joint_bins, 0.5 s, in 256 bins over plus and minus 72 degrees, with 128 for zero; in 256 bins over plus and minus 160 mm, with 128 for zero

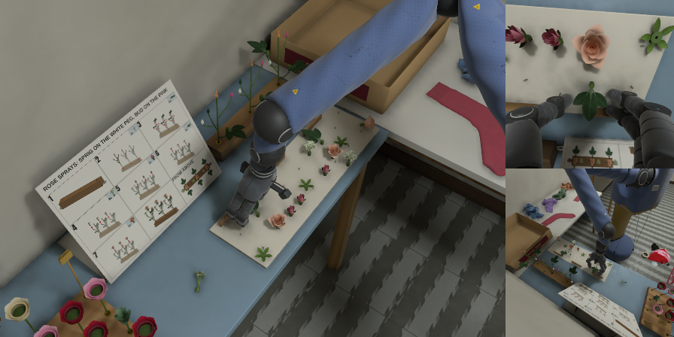R joints 15 110 -40 113 -57 -2 73, 462 -800 37, 9 -16 -98, 84 54 -1, 61, tips 0 -42 177, 15 40 178, -15 41 178. Torso joints 622. Base. Camera 730 -60 1183, -22 -58 -78, -94 35 0

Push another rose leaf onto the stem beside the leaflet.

128 128 128 128 128 128 128 89 128 133 128 128 122 128 128 123 128 128 128 128 128
